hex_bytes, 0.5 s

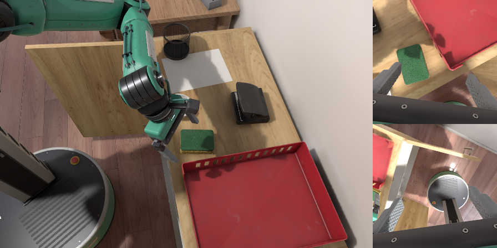R -156 351 -41, 0 100 0, -71 0 -70, 110. L 21 648 306, 44 89 -13, -44 9 -90, 110. Camera 1663, 4 88 47, 100 -4 0

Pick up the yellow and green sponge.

8008008008008008000005EF72791E94094C497000
